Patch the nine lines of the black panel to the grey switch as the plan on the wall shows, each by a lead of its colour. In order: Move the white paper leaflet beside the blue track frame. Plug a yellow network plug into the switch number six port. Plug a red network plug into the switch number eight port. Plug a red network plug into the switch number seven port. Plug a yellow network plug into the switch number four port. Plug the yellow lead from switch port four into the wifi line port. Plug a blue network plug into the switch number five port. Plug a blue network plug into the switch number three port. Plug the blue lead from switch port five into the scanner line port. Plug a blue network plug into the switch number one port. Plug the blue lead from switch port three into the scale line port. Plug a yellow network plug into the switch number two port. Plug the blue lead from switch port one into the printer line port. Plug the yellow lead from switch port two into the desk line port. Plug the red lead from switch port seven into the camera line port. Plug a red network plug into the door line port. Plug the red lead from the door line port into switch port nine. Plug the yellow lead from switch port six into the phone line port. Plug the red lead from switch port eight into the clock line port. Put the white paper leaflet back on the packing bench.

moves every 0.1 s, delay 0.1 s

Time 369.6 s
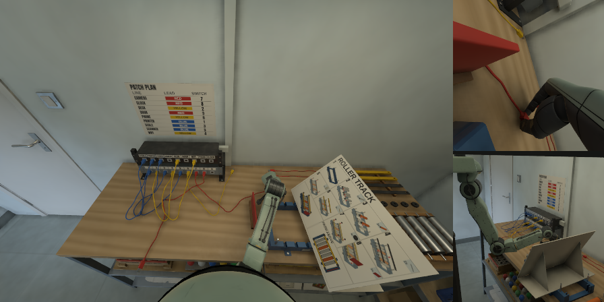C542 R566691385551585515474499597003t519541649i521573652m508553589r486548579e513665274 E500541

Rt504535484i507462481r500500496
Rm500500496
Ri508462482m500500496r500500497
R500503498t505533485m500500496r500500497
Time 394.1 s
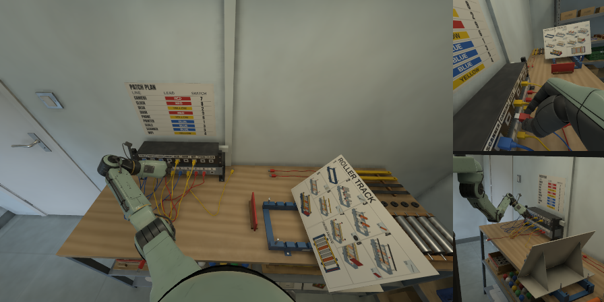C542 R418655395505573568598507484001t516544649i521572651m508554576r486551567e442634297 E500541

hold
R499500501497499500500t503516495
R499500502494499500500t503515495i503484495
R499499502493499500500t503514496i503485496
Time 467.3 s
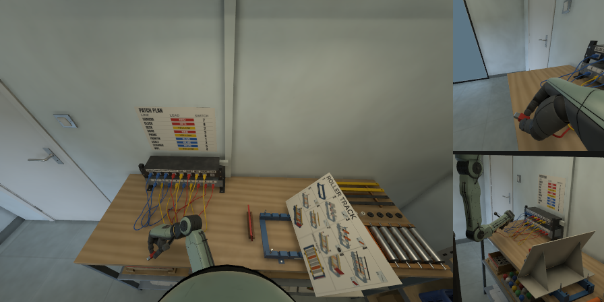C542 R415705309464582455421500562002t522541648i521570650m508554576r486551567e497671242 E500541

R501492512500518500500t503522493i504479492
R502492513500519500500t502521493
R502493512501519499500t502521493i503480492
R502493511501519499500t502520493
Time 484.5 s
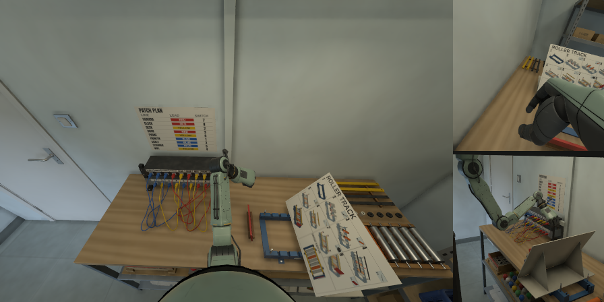C542 R523675386503593537599502487016t519531648i520581650m508553590r487549580e494660288 E500541

R499500500500500500500
R500500500
R500495500e500495500
R500487500e500487500
R500479500e500481501
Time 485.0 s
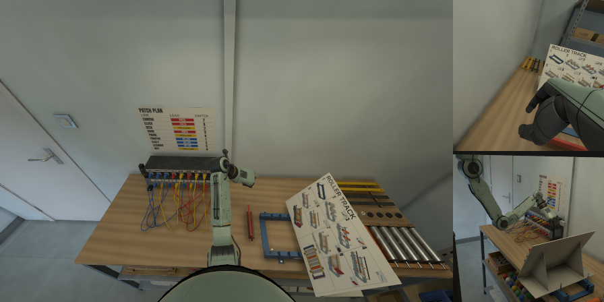C542 R523675386503593537599502487016t519531648i520581650m508553590r487549580e494660288 E500541

R500475500e500479502
R500476500e500479502
R500480500e500480500
R500484500e500481498
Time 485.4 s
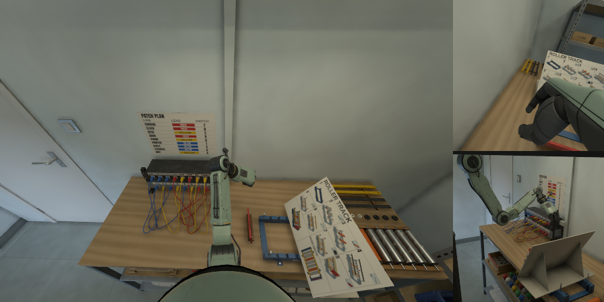C542 R523673387503593537599501487016t519531648i520581650m508553590r487549580e494659289 E500541

R500492500e500486497
R500498500
hold
hold
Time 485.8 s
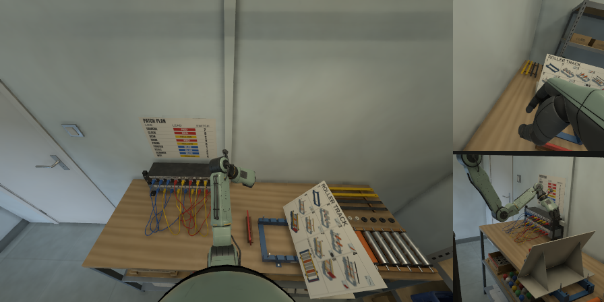C542 R523675387503593537599501487016t519531648i520581650m508553590r487549580e494660288 E500541

hold
hold
B495500500
B485500500
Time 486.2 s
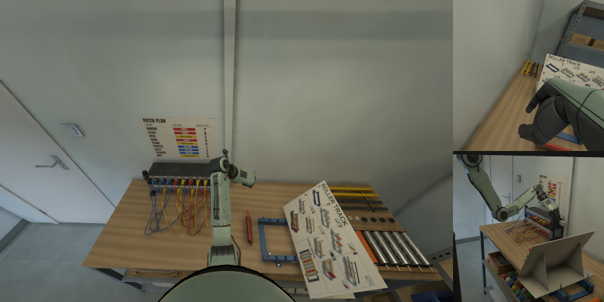C542 R523675387503593537599501487016t519531648i520581650m508553590r487549580e494660288 E500541

B472500500
B460500500
B452500499
B448500499
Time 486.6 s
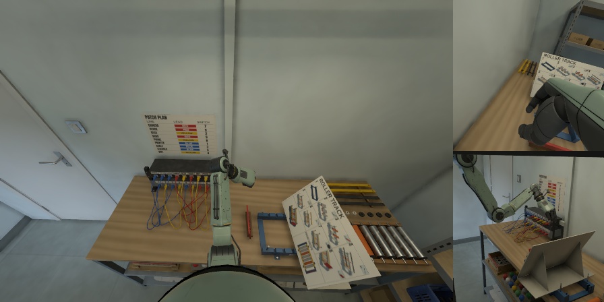C542 R523675386503593537599501487016t519531648i520581650m508553590r487549580e494660286 E500541

B449500500
B454500500
B462500500
B472500500
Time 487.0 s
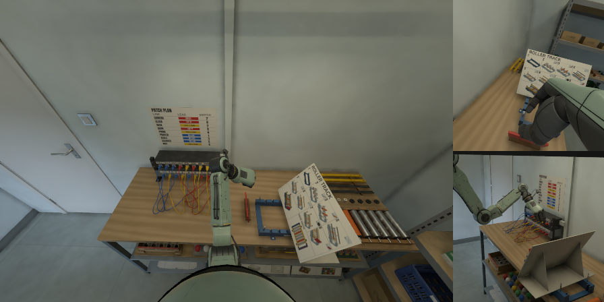C541 R523675387503593537599502487016t519531648i520581650m508553590r487549580e494660289 E500541

B486500500
hold
hold
hold
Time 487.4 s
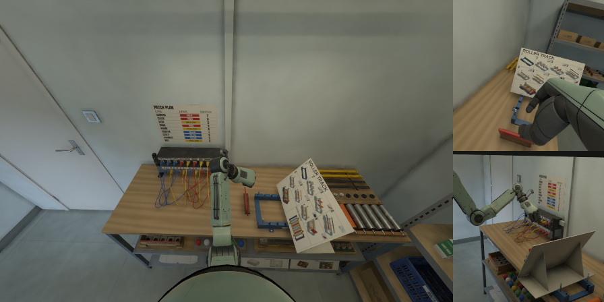C541 R523674387503593538599502487016t519531648i520581650m508553590r487549580e494660289 E500541

hold
hold
R512494496501500501500t500498500i499502500
R526491496501500503500t500495500i499505500
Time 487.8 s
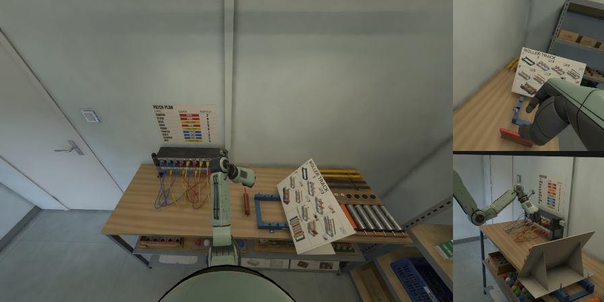C542 R523675387503593537599501487016t519531648i520581650m508553590r487549580e494660288 E500541

R538488495501499505500
R546485492501499505500
R549483489502499505500i500502500
R549482489502499506500i500501500
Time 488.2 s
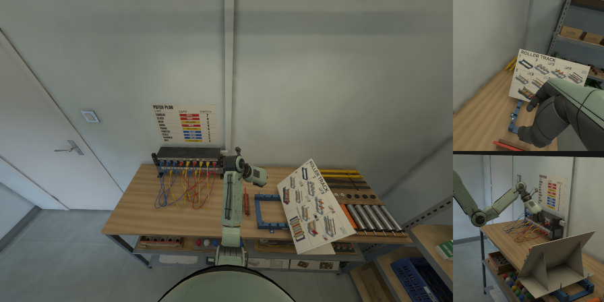C542 R538670384497592538599508488023t519527648i520585650m508552590r487549580e501660287 E500541

R549483489502500505500
R549484490502500505500
R549485489502499505500
R549484488502499504500
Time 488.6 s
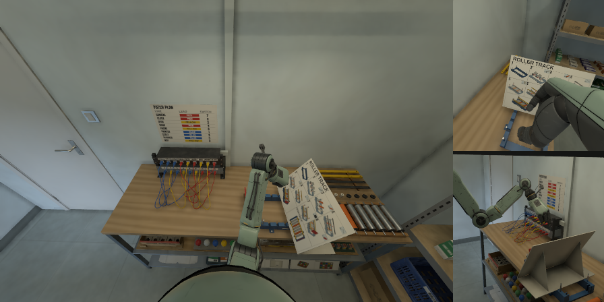C542 R560662379489590541598517490024t519526648i520586650m508552590r487549580e513658289 E500541

R549484487502499504500
R548482487502499505500
R546480486502499505500
R546479486503500504500
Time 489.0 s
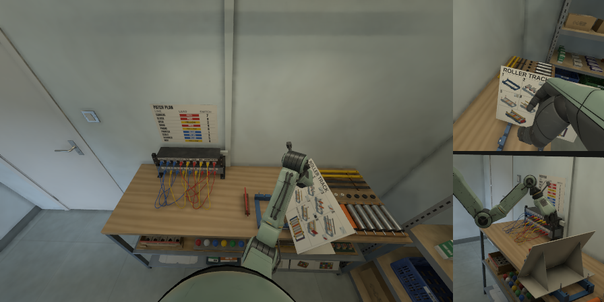C542 R581655374481588544597525492024t519526648i520586650m508552590r487549580e527653290 E500541

R546479486503499504500
R546481484502499505500
R547486482502499505500
R548492482502499506500
